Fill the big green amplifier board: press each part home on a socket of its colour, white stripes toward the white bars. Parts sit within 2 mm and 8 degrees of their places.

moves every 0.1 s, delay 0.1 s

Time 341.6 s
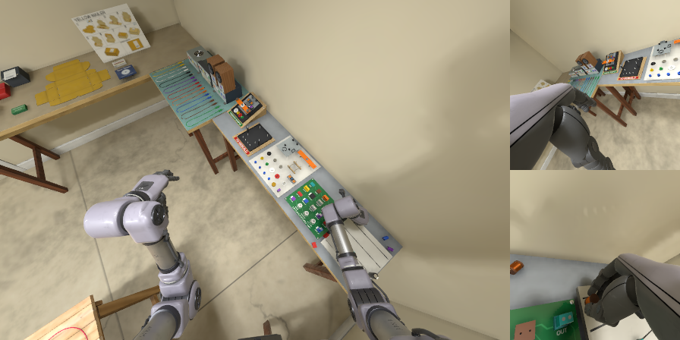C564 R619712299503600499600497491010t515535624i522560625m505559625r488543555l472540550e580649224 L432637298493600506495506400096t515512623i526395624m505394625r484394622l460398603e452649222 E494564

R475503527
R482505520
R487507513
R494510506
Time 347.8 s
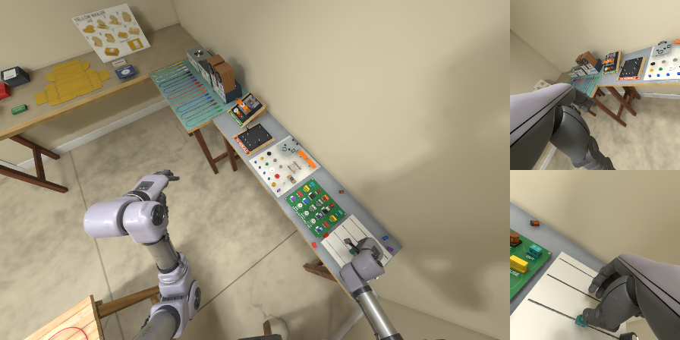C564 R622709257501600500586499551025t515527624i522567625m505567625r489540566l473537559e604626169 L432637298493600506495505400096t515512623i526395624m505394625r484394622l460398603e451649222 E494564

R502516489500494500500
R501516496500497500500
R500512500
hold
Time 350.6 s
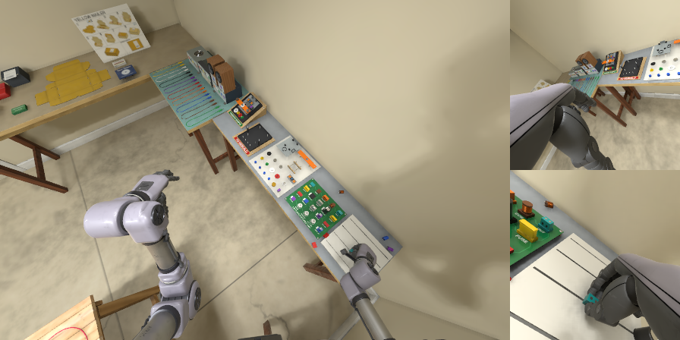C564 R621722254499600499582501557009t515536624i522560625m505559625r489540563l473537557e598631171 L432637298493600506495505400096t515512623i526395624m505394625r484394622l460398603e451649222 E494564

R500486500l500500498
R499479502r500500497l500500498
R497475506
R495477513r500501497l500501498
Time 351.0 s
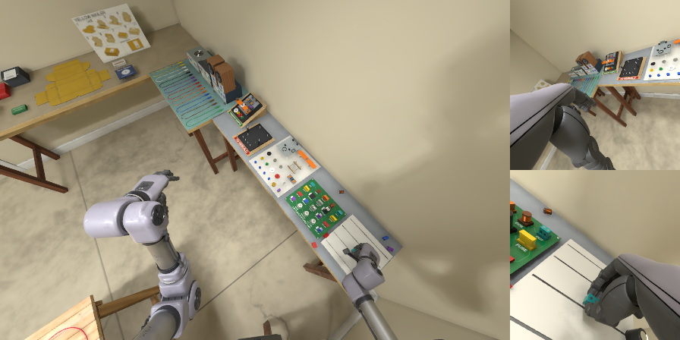C564 R621715255499600500582501557009t515535624i522559626m505559625r489540560l473537554e601628169 L432637298493600506495505400096t515512623i526395624m505394625r484394622l460398603e451649222 E494564

R492482521501500499500
R487485532
R484490539500499499500r500501498l500501499
R482492546500499499500
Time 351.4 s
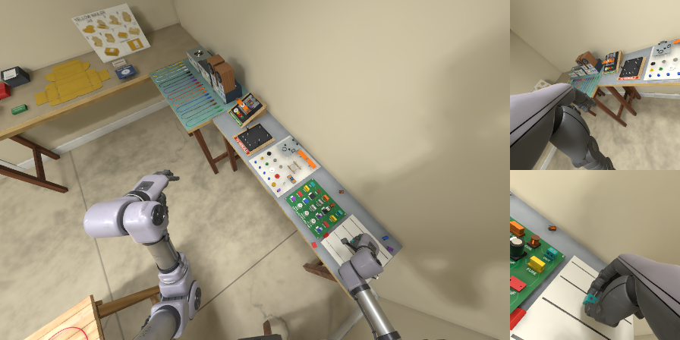C564 R615707269501600500582499558009t515535624i522559626m505559625r488542557l473539552e598634176 L432637298493600506495505400096t515512623i526395624m505394625r484394622l460398603e452649222 E494564

R481495547501499499500
R480497548r500501500l500501499
R481498547501500499500
R481498548501500499500
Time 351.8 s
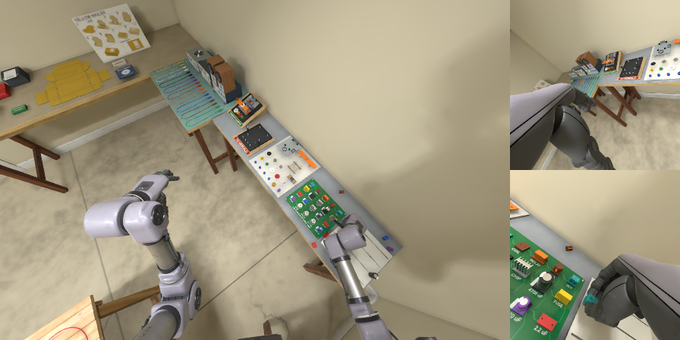C564 R607705290502600502581498558009t515535624i522559626m505559625r488543556l472540551e584646193 L432637298493600506495506400096t515512623i526395624m505394625r484394622l460398603e452649222 E494564

R481499547501499499500
R481500548
R481500547501499499500
R481501547501499498500
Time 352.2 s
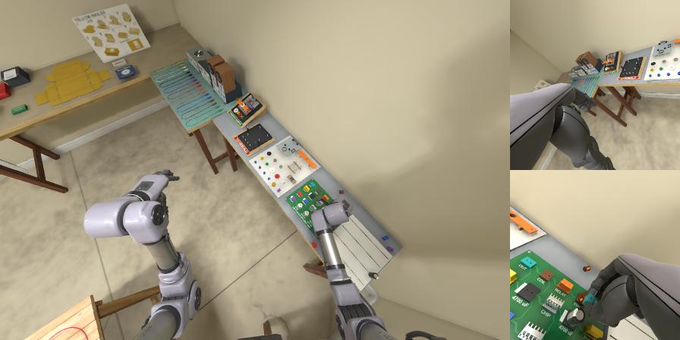C564 R598705311503600502580496560009t515535624i522559626m505559625r488543556l472540551e573651213 L432637298493600506495506400096t515512623i526395624m505394625r484394622l460398603e452649222 E494564

R480503548
R481504545501499499500
R483505543
R486508536501499499500
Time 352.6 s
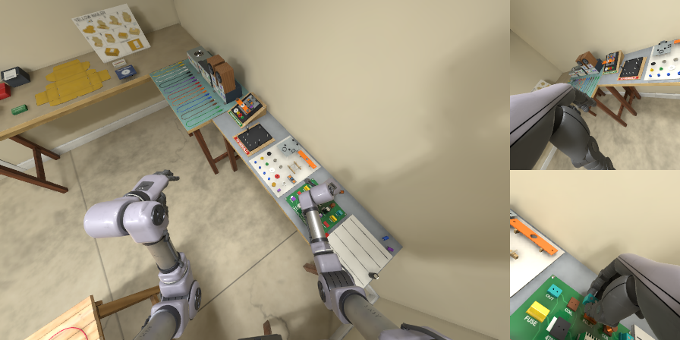C564 R590707331505600503580494560009t515535624i522559626m505559625r488543556l472540551e564649234 L432637298493600506495505400096t515512623i526395624m505394625r484394622l460398603e452649222 E494564

R488510529
R492515518
R496519511501500500500
R499518505
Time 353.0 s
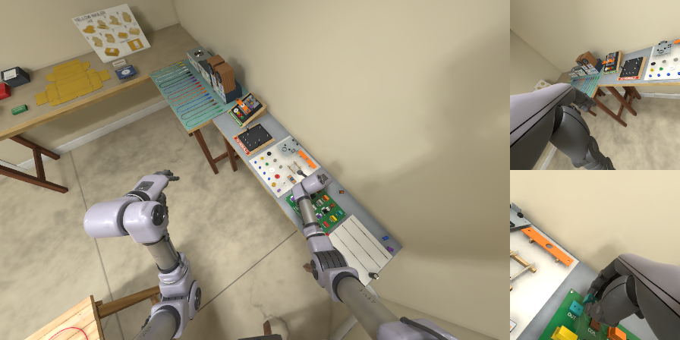C564 R586712340506600504579493561009t515535624i522559626m505559625r488543556l472540551e561646243 L432637298493600506495506400096t515512623i526395624m505394625r484394622l460398603e452649222 E494564

R499514501
R500508500
hold
hold
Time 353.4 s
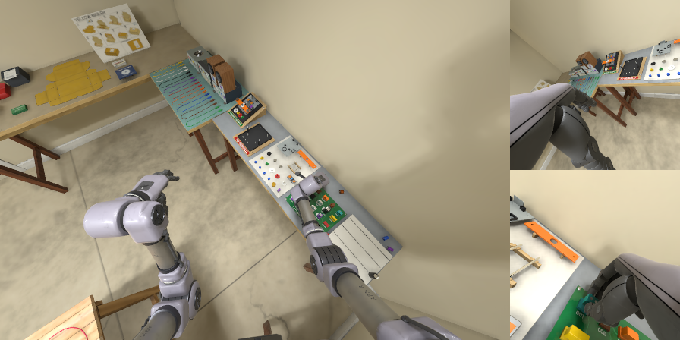C564 R586718341506600504579493561009t515535624i522559626m505559625r488543556l472540551e561645246 L432637298493600506495505400096t515512623i526395624m505394625r484394622l460398603e452649222 E494564

hold
R500502499502501499500t502521492i499488495m500489495
R499503499503502498500t505537481i498479490m500482490r500499501l500500501
R499504499t508549467i498472485m500475484
R500503500501501500500t509550466m500475484
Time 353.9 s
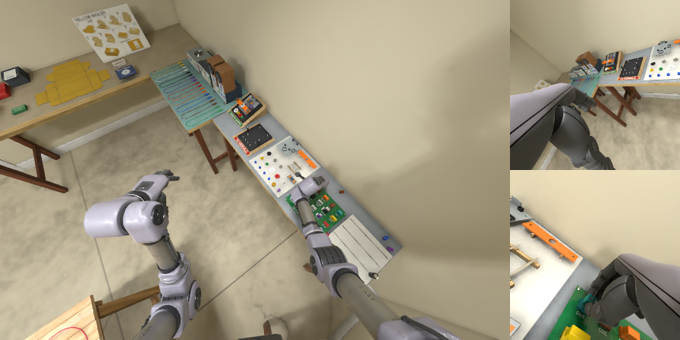C564 R586718341507600507580490559008t515535624i521558625m505558625r488543556l472540551e560645246 L432637298493600506495505400096t515512623i526395624m505394625r484394622l460398603e451649222 E494564

R500503500i498472485r500501499l500500499
R500503499m500474484
R500505499
R500507498
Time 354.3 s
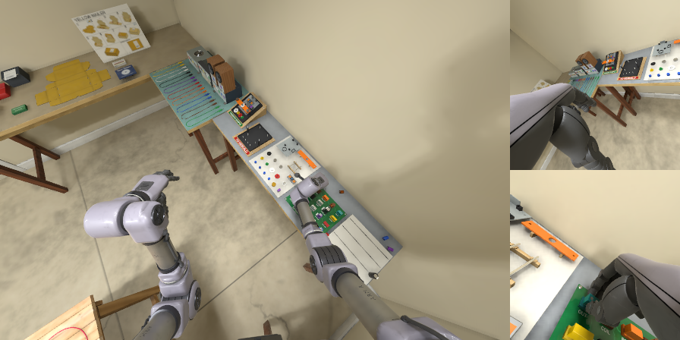C564 R586720341507599507580490559007t514536624i521558625m505558625r488543556l472540551e560645247 L432637298493600506495505400096t515512623i526395624m505394625r484394622l460398603e451649222 E494564

R499508497
R499510496
R499512495
R499514493
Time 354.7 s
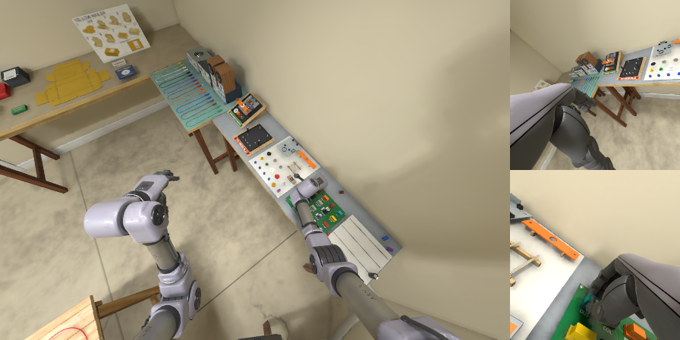C564 R586721341508599508580489559007t514537623i521558625m505559625r488543556l472540551e560645247 L432637298493600506495506400096t515512623i526395624m505394625r484394622l460398603e451649222 E494564

R499515493
hold
hold
R499511494
R500508495
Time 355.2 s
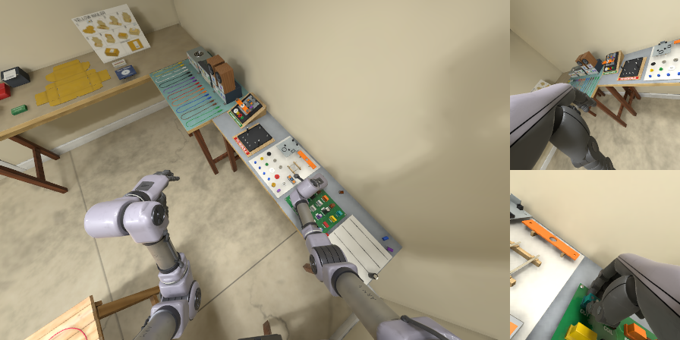C564 R586721341508599508580489559007t514537623i521558625m505559625r488543556l472540551e560645247 L432637298493600506495506400096t515512623i526395624m505394625r484394622l460398603e451649222 E494564

R500506497
R500503498
R500500499
R500497500
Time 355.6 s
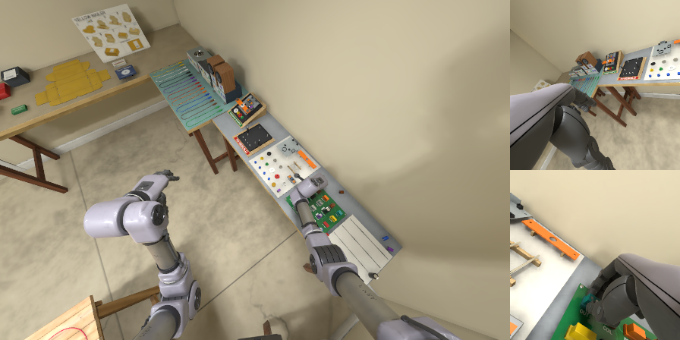C564 R586721341507599507580490559007t514537623i521559625m505559625r488543556l472540551e560645247 L432637298493600506495505400096t515512623i526395624m505394625r484394622l460398603e451649222 E494564

hold
hold
Rt507539478i498478490m500479488
Rt502515495i499492498m500492497
Rt500499500i500501500m500500501
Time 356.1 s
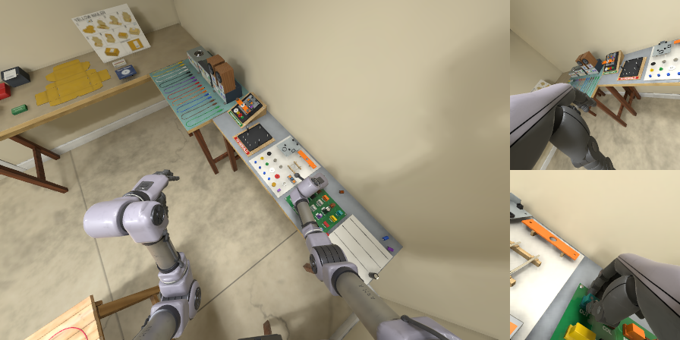C564 R586720341507599507580490559008t514537623i522559625m505559626r488543556l472540551e560645247 L432636298493600506495506400096t515512623i526395624m505394625r484394622l460398603e451649222 E494564

Rm500500499
Rt500500499i500500499m500500499
R500499500t500500499i500500499m500500499
Rt500498499i500502499m500502499
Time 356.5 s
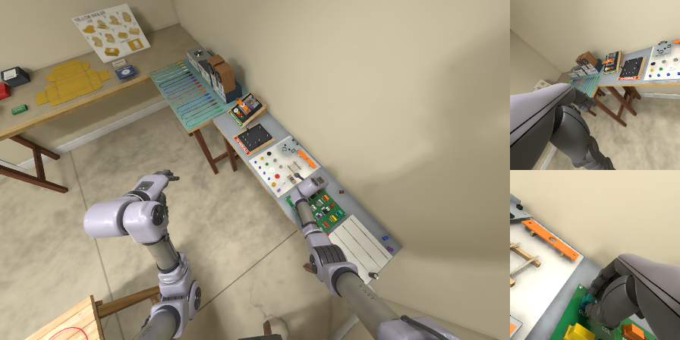C564 R586720341507599507580490559012t514534624i522561625m505561626r488543556l472540551e560645247 L432637298493600506495505400096t515512623i526395624m505394625r484394622l460398603e451649222 E494564

Rt500494500i501506500m500506499r500499503l500499502
Rt501494501r500498506l501498505
Rt501497501i500502500m500502500r500497507l501498506
R500499500i500499500r500498506l500499505
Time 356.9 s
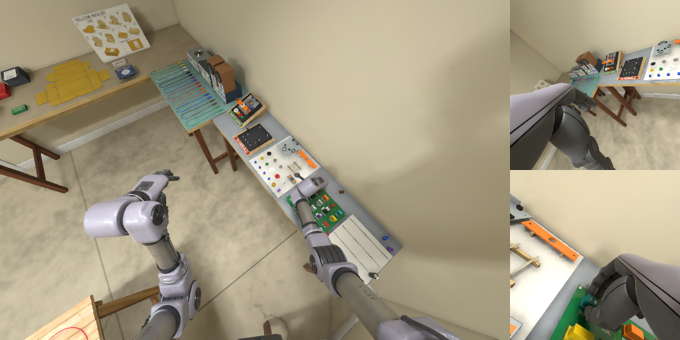C564 R586720341507599507580490559022t514529623i522566625m505566625r488542559l473539553e560645247 L432637298493600506495505400096t515512623i526395624m505394625r484394622l460398603e451649222 E494564

R500493500r500499504l500500504
R500487500m500499500
R502482498500502500500
R505479496499504501500r500500501
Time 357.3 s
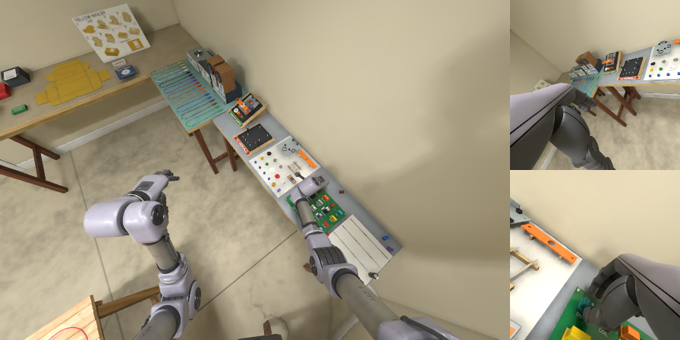C564 R586717341507599507580490559022t515529624i522565625m505565625r489540565l473538559e560646245 L432637298493600506495505400096t515512623i526395624m505394625r484394622l460398603e451649222 E494564

R511480491499506501500
R518485485500508501500
R525490478500511501500
R531493474499512502500
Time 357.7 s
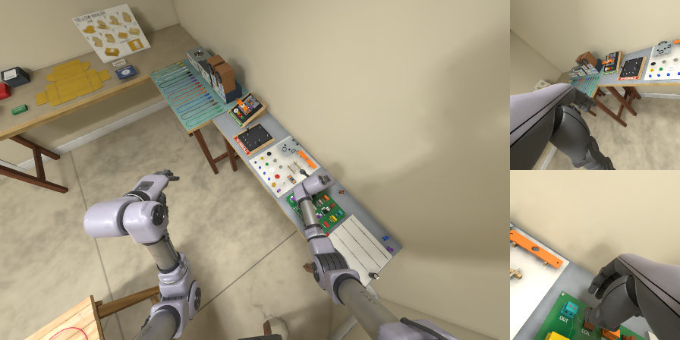C564 R592708336506600507586491549022t515529624i522565625m505565625r489540566l473538559e564648239 L432637298493600506495505400096t515512623i526395624m505394625r484394622l460398603e451649222 E494564

R536495471499512502500
R538497468499513502500
R538499467499513502500
R537499469499512502500
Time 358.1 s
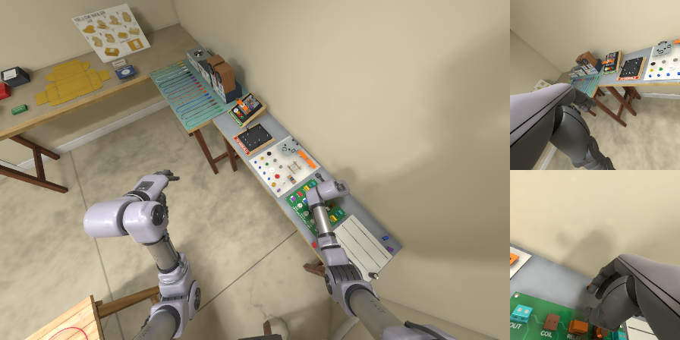C564 R606706324504600505594494534022t515529624i522565625m505565625r489540566l473538559e573649232 L432637298493600506495505400096t515512623i526395624m505394625r484394622l460398603e451649222 E494564

R535500470499512502500
R531501474499511502500
R527503477499511501500
R522504482500510501500
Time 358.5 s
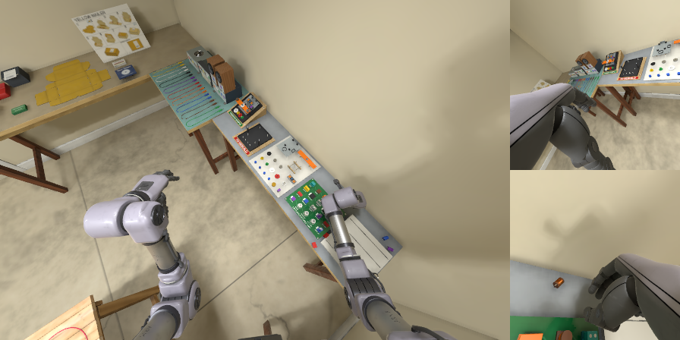C564 R621706311501600503599498517022t515529624i522565625m505565625r489540566l473538559e585648224 L432637298493600506495505400096t515512623i526395624m505394625r484394622l460398603e451649222 E494564

R514506488500508501500
R509508492499506501500
R504506497
R501501500500501500500
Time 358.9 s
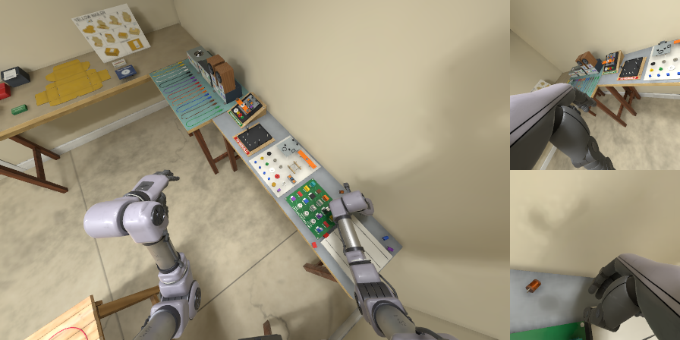C564 R628709305500600503600500504022t515529624i522565625m505565625r489540566l473538559e590647222 L432637298493600506495505400096t515512623i526395624m505394625r484394622l460398603e451649222 E494564

hold
hold
hold
Rt500496501i500506502m500496498
Rt500484503i502519503m500485486
